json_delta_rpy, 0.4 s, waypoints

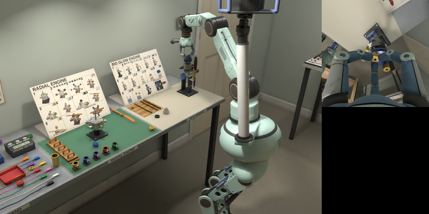R 463 -386 1070, 0 -7 -100, 4 -100 7, 14, tips 0 -15 131, 11 9 132, -15 6 133. Base. Camera -341 1642 1871, 38 -79 -48, -90 -44 2

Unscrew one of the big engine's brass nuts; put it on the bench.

{"arm": {"position": {"x": -1.4, "y": -0.3, "z": -0.5}, "rotation": {"roll": 2.0, "pitch": 3.4, "yaw": 48.8}, "grip": 0.08, "thumb": {"thumb_x": 0.0, "thumb_y": 21.4, "thumb_z": -18.5}, "index": {"index_x": -26.1, "index_y": -19.9, "index_z": -31.9}, "middle": {"middle_x": 31.7, "middle_y": -13.6, "middle_z": -35.5}}, "base": {"forward": -0.2, "left": 0.1, "turn_left": 0.0}}
